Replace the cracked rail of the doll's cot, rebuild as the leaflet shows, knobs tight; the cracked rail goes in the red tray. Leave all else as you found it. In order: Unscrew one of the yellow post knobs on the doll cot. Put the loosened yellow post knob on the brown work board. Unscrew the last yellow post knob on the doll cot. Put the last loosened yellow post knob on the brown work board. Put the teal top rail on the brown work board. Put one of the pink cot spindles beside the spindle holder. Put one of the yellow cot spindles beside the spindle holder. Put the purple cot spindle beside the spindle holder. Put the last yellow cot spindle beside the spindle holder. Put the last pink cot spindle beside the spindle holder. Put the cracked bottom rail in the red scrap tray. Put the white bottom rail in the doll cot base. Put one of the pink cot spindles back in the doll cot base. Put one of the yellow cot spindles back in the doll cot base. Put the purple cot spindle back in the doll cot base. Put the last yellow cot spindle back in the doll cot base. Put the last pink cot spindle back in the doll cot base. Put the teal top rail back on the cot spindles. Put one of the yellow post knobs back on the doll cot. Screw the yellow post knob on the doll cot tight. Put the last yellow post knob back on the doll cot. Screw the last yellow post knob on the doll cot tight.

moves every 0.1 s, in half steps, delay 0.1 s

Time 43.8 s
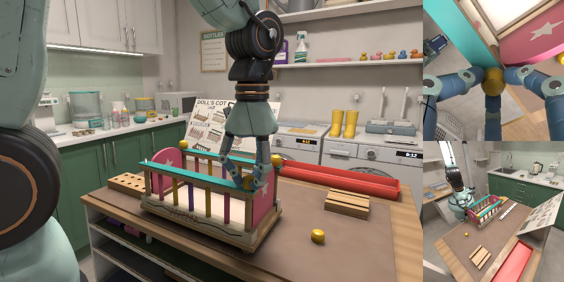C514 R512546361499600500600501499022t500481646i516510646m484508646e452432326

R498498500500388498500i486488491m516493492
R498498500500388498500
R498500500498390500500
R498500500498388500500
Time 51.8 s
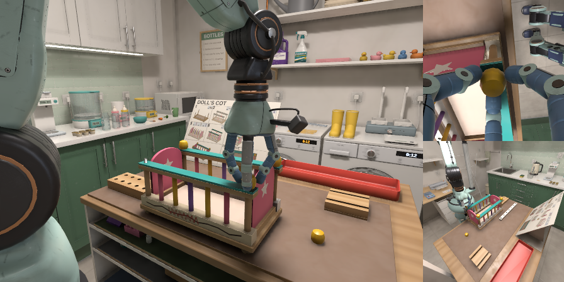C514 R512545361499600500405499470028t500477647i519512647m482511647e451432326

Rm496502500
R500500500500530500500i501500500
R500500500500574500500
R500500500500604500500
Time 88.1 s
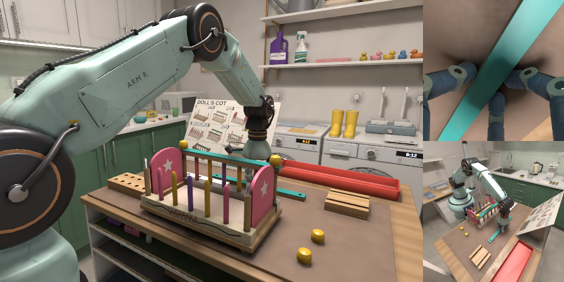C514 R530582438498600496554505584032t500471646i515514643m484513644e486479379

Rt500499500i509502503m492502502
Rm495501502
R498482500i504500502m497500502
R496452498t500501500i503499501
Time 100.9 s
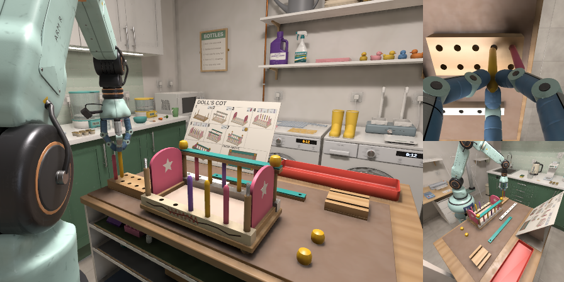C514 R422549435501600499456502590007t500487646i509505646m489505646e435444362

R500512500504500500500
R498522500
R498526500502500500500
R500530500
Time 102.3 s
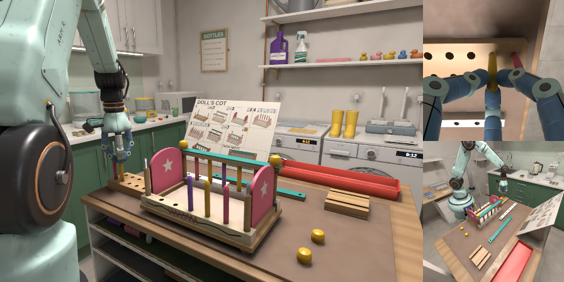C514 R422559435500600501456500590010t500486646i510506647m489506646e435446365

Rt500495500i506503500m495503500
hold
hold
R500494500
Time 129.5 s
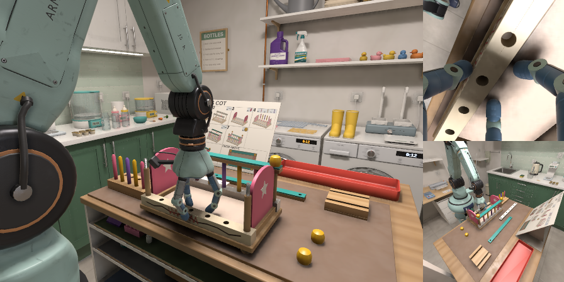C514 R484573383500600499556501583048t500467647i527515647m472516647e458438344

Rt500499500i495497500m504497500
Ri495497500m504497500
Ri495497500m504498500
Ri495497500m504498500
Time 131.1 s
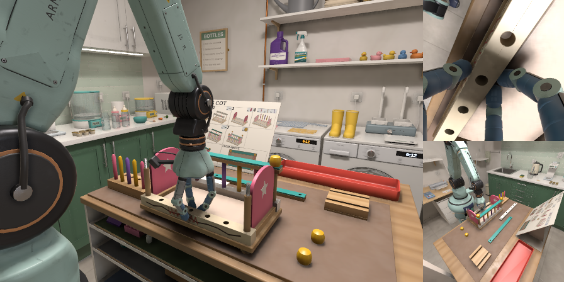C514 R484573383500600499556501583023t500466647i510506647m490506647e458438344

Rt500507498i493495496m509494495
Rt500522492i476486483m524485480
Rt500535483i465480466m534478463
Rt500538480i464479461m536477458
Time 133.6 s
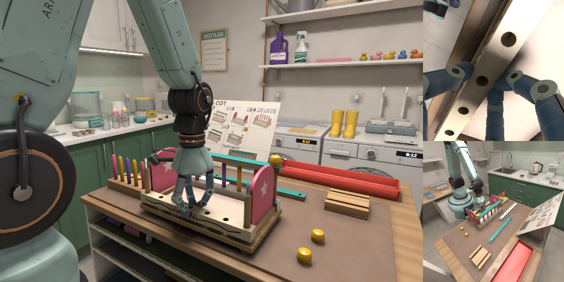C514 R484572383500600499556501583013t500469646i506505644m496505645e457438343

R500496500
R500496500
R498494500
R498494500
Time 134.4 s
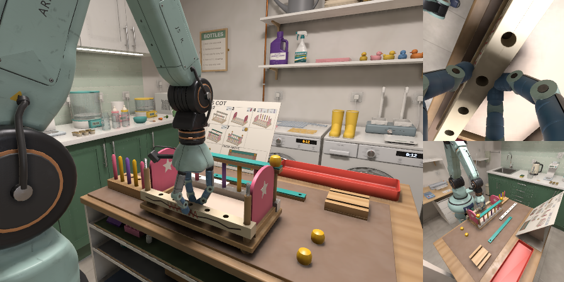C514 R484570383500600499556501583013t500469646i505505644m496505645e456437341

R500494500
R500494500
R500492500
R500492500
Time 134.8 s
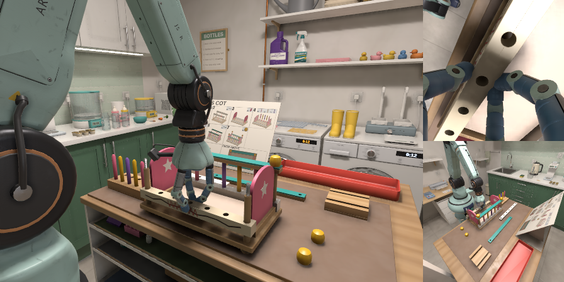C514 R484569383500600499556501583013t500469646i506505644m496505645e456436341

R500494500
R500492500
R500492500
R500492500
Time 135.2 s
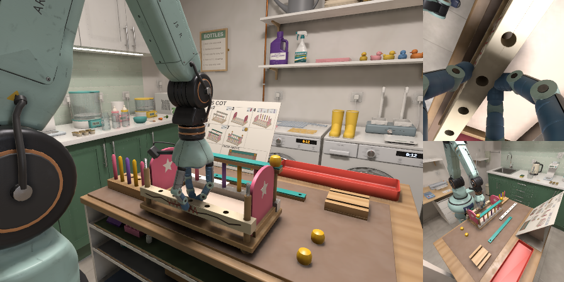C514 R484567383500600499556501583013t500469646i506505644m496505645e455436339

R500494500
R500494500
R500494500
R500492500
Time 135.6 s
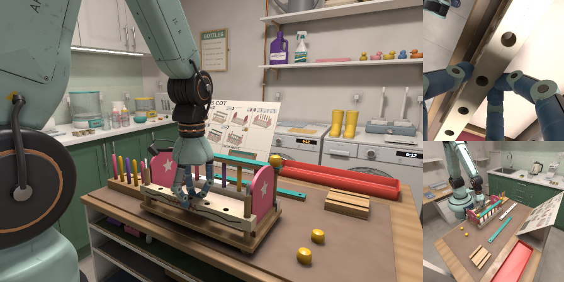C514 R484566383500600499556501583013t500469646i506505644m496505645e454436338

R500492500
R500492500
R500494500
R500494500
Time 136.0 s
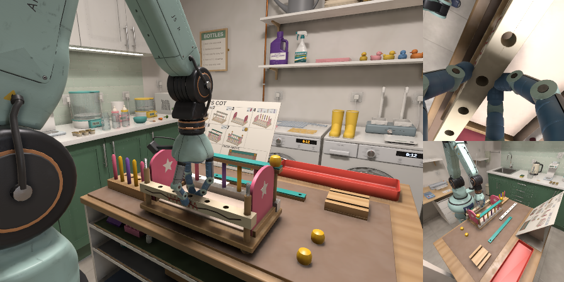C514 R484564383500600499556501583013t500469646i506505644m496505645e454435337

R500492500
R500492500
R498494500
R500494500
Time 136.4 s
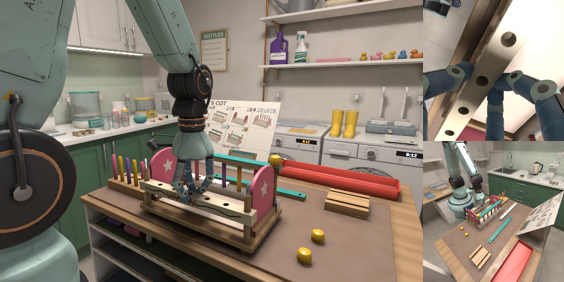C514 R484563383500600499556501583013t500469646i506505644m496505645e453435336

R500494500
R500492500
R500492500
R500492500
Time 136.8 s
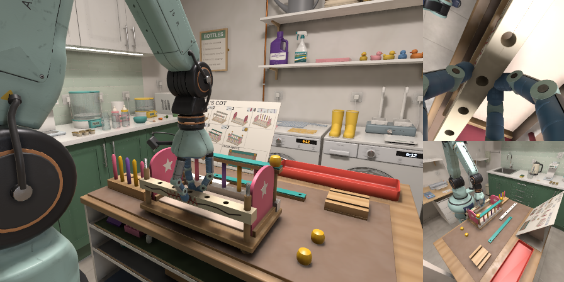C514 R484562383500600499556501583013t500469646i505505644m496505645e452434336

R498494500
R498494500
R500494500
R500492500
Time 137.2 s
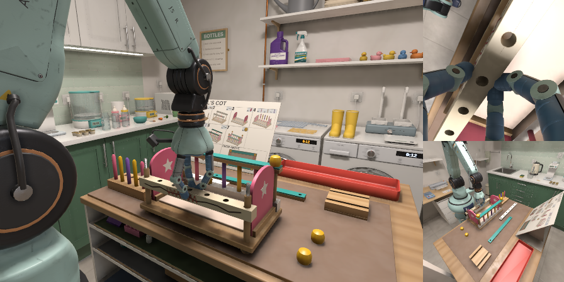C514 R484561383500600499556501583013t500469646i505505644m496505645e452434335

R500492500
R500494500
R500494500
R500492500
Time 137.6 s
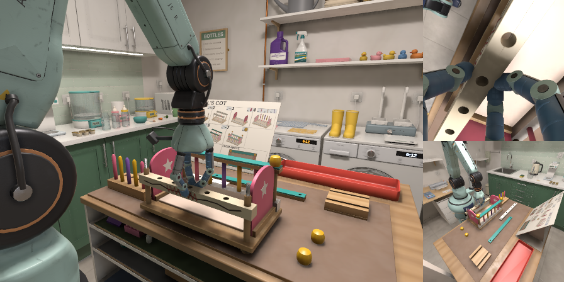C514 R484559383500600499556501583013t500469646i506505644m496505645e451434334

R500492500
R500494500
R500494500
R500492500
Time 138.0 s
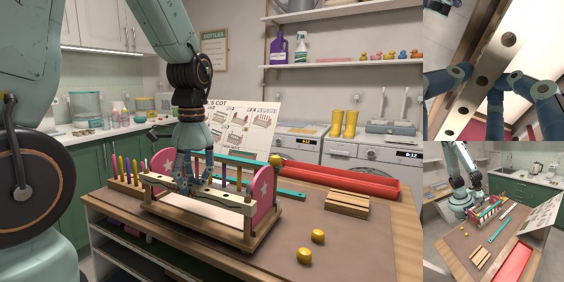C514 R484558383500600499556501583013t500469646i506505644m496505645e451434333

R500492500
R500494500
R500494500
R500492500
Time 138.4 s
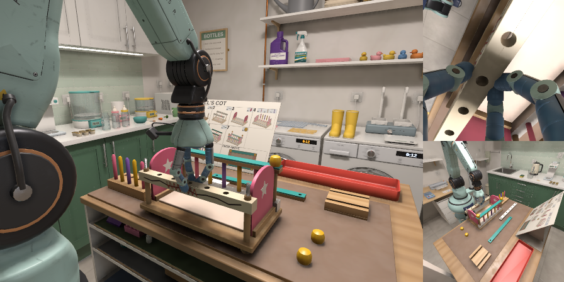C514 R484556383500600499556501583013t500469646i506505644m496505645e450433332

R500492500
R500494500
R500494500
R500492500
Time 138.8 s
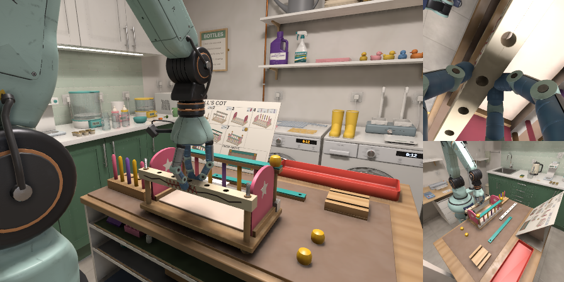C514 R484555383500600499556501583013t500469646i506505644m496505645e449433331

R500492500
R498494500
R500494500
R500494500
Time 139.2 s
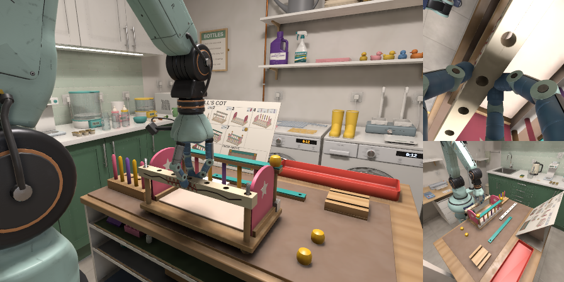C514 R484554383500600499556501583013t500469646i505505644m496505645e449433330

R500492500
R500492500
R500494500
R500494500
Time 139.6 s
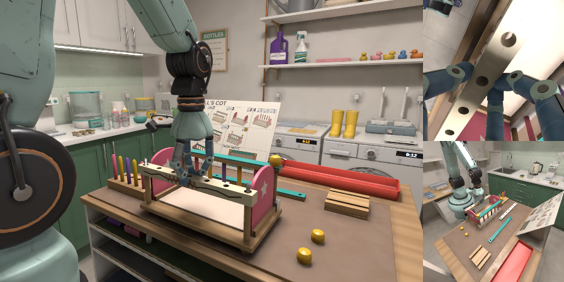C514 R484552383500600499556501583013t500469646i506505644m496505645e448433329

R500494500
R500492500
R500492500
R500492500
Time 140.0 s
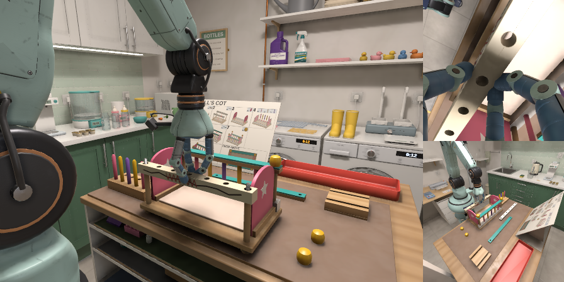C514 R484551383500600499556501583013t500469646i506505644m496505645e448432328

R500494500
R500494500
R500494500
R500492500
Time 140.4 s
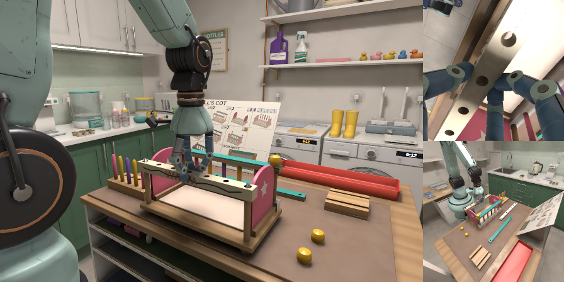C514 R484550383500600499556501583013t500469646i506505644m496505645e447432328

hold
hold
hold
R500496500
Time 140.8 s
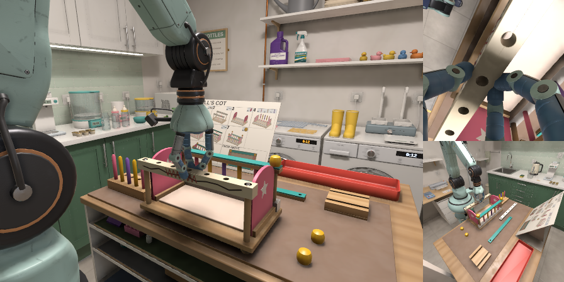C514 R484549383500600499556501583013t500469646i506505644m496505645e447432327

R500494500
R500492500
R500492500
R500484500
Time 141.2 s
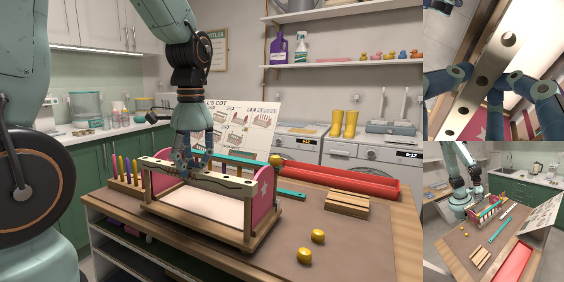C514 R484548383500600499556501583013t500469646i506505644m496505645e447432326

R498476500
R498468500
R500462500
R504454502
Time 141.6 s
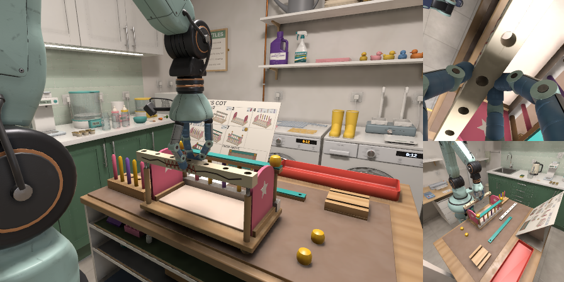C514 R483542383500600499556501583013t500469646i506505644m496505645e445431324

R511448505
R534446520500506500500
R560450537500518500500
R579470549500552500500
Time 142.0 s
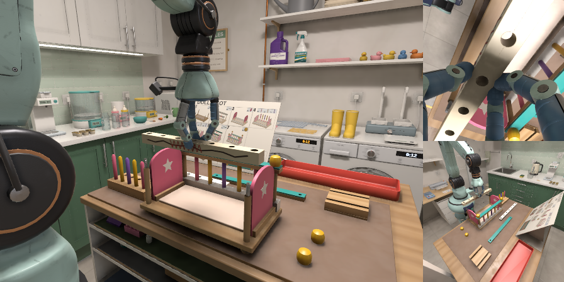C514 R488531385500600499559501581013t500469646i506505644m496505645e443431321

R591490554500584500500
R596500557500600500500
R600502559500604500500
R602502562500604498500
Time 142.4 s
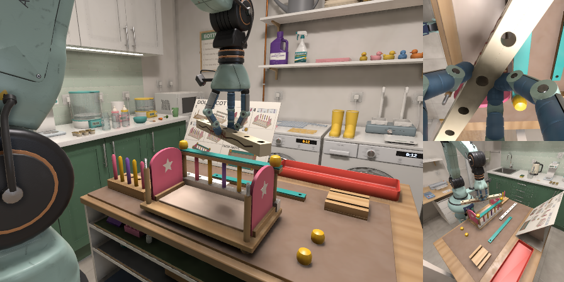C514 R508528397499600499595502531013t500469646i506505644m496505645e454435335

R604502562502604498500
R602502562502604498500
R604502562502606498500
R604502562500604498500
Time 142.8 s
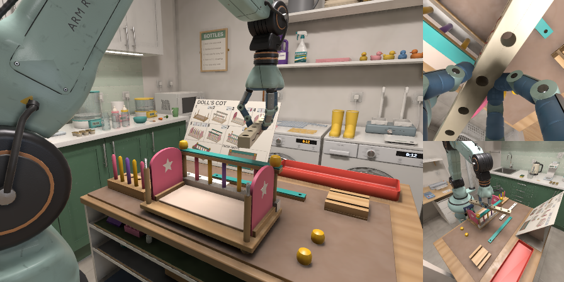C514 R530528411498600500590501455013t500469646i506505644m496505645e471444349

R602504562502604498500
R598516559506598501500
R592528556510588503500
R591546552518572504500
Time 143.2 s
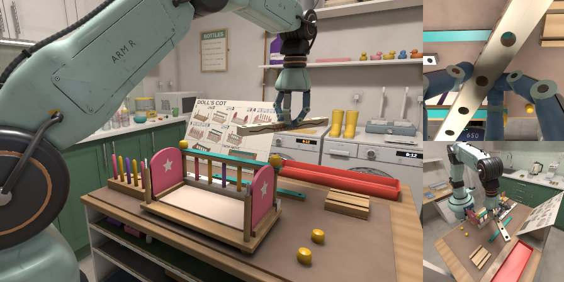C514 R552530424498600502536503407013t500469646i506505644m496505645e488462362

R589560550528558501500
R585568548534550500500
R583572549534548498500
R581574547533548494500
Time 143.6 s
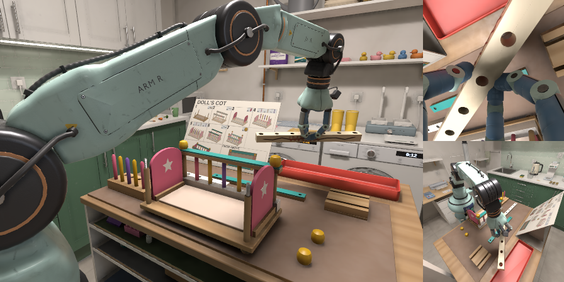C514 R571543435501598522493522403013t500469646i506505644m496505645e502482367

R581574549533550490500
R581574549534550488500
R577570547530546485500
R566560541526540487500
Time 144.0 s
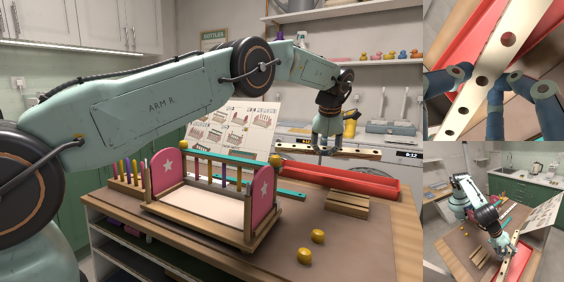C514 R589559446518590540462544418013t500469646i506505644m496505645e508495368

R549544534519530488500
R526522519511516491500
hold
hold
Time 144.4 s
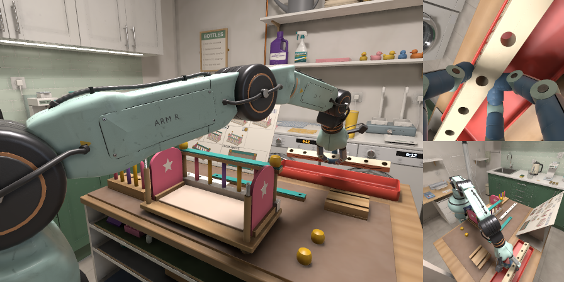C514 R598566451531584545451555432013t500469646i506505644m496505645e510506370

hold
R493524509498500502500
R488546515494500503500
R491558513494500503500
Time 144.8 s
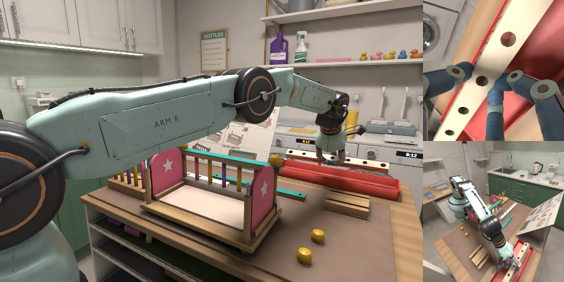C514 R597570452531585544451553431013t500469646i506505644m496505645e510507371

R495548508
R498538502
R500528500500500500500
R500516500
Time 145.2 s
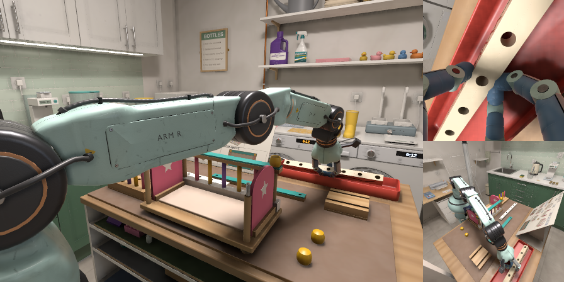C514 R596579454530586542450552430013t500469646i506505644m496505645e510518373

R500506500
hold
hold
Rt500528487i471482474m530481471
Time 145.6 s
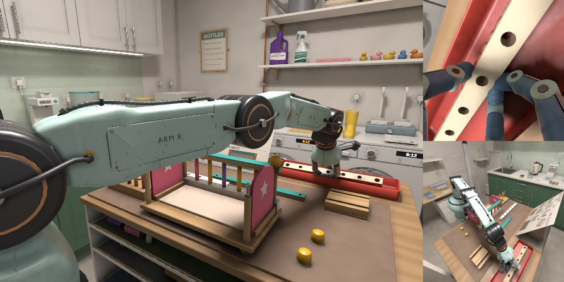C514 R596581454530586542450551430014t500469646i506505644m496505645e510519373

Rt500510497i489493493m512492492
Rt500499500i501500500m499500500
Rt500497500i502501500m498501500
Rt500497499i502501499m497501499
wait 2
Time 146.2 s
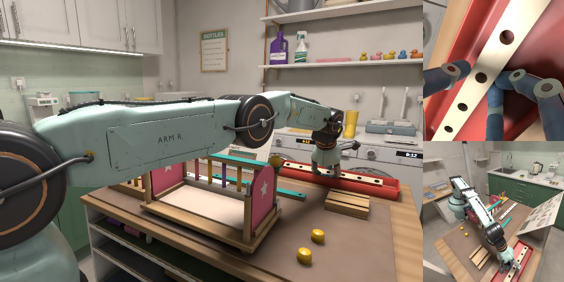C514 R596581454530586542450551430021t500465646i508506644m493506646e510519373

Rt500501501i508504501m493504501
R500494500t500503501i512506502m486507501
R500468500t500506501i511505502m487506501
R498440496t500499501i514507502m485507501
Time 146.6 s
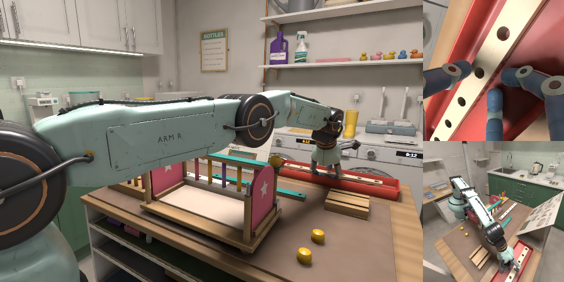C514 R596580454530586542450551430032t500467646i516510645m484511646e510519373

R488444483t500495501i514507501m486507501
R475460467
R470470459t500497500m494503500
R467472454
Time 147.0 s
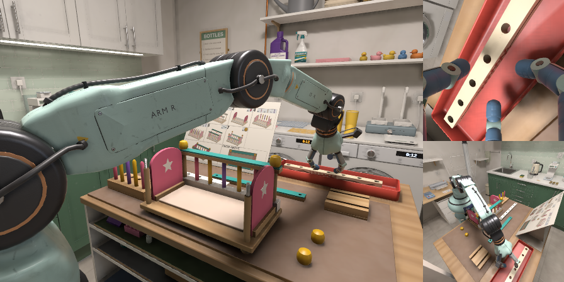C514 R592569449530586542451552430055t500464647i531518647m469518647e508500371

R450472440498498502500
R433472430496492504500
R432478442485470508500
R437486465474446513500
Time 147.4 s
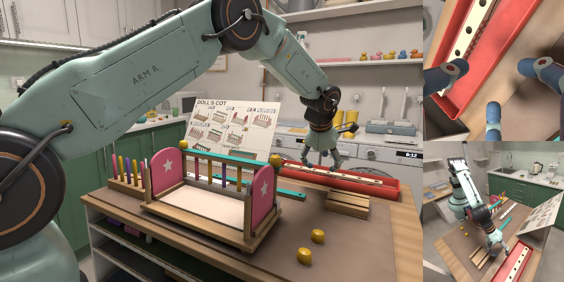C514 R580563436527587542454550427058t500463647i532518647m468519647e501476363

R440490481470434513500
R433488485469428511500
R425486484467428506500
R425488486466430502500
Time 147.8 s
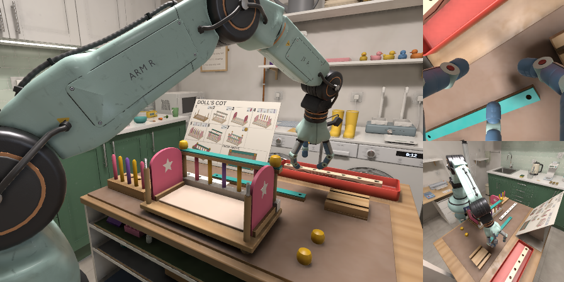C514 R566560431503595530493530405058t500463647i532518647m468519647e499473362

R425488488466430496500
R423488489469430493500
R414486499475424491500
R404486510481418492500
